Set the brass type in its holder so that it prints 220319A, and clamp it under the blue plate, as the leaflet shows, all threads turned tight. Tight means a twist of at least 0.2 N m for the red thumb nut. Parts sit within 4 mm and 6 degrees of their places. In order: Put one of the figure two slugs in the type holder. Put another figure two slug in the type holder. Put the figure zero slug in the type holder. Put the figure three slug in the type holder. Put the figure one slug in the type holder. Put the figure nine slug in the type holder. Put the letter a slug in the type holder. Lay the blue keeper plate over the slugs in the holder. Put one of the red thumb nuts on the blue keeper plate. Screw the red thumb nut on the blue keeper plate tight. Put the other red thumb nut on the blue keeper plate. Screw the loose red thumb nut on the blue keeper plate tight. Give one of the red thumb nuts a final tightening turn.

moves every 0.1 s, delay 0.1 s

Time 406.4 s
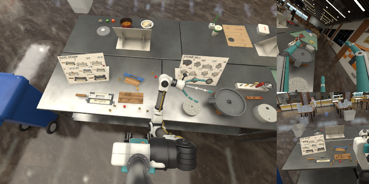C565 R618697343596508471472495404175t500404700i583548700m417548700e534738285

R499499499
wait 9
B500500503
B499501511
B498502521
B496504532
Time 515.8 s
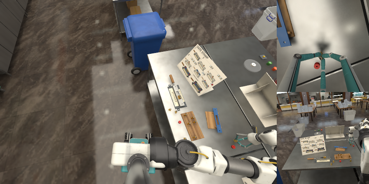C565 R710777266500600499574499432007t500487699i501501698m488508700e643656226

R484458510497495498500
R472450521493491495500m507492497
R456456537486487490500
R444470552481484484500t500507498i496498498m508491496
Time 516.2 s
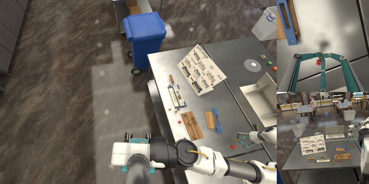C565 R708770267501600498575498434007t500487699i501501698m488508700e641652221

R435485562476482479500i495497498m510491496
R431493567474480476500t500508497m510491495
R430497568474478475500i495497498
R430498568476477476500
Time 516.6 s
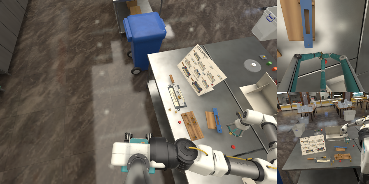C565 R690761284522595477583469454006t500487699i501501698m488508699e643647227

R430498567481476480500t500508498
R430498565485475485500
R430497562489474492500
R430497560492474497500e490523559
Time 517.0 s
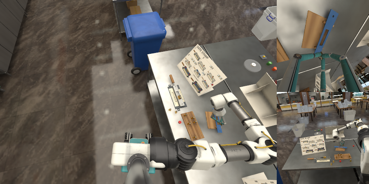C565 R673760301547581466582445482006t500487699i501501698m488508699e645657250

R431496559494474500500
R432496559495474502500
R433496559497474505500
R434496559498474509500
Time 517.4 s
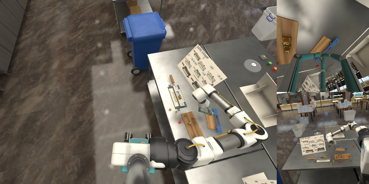C565 R653759321559577474580441510006t500487699i501501698m488508699e642664268

R435494559500474515500
R436494559500475520500i495498498m509490496
R437494559500476525500
R438494560499478527500
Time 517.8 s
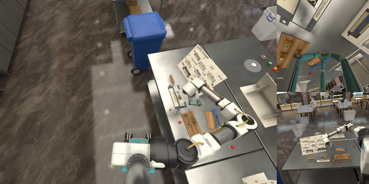C565 R631758343554584491580453537006t500487699i501501698m488508699e638667279

R438494561498479526500
R440496560496481524500
R447507553496484519500
R456519543496487513500
